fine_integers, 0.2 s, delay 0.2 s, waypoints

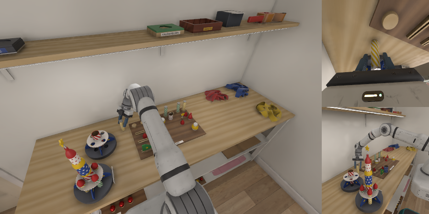R 710 95 851, -24 43 -87, -87 -49 0, 44. Camera 0 115 1586, 68 -31 -66, -42 -91 0
71026,9516,85076,-24193,14231,6420,4407

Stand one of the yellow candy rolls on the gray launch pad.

70960,9625,85823,-25209,14833,4590,4407
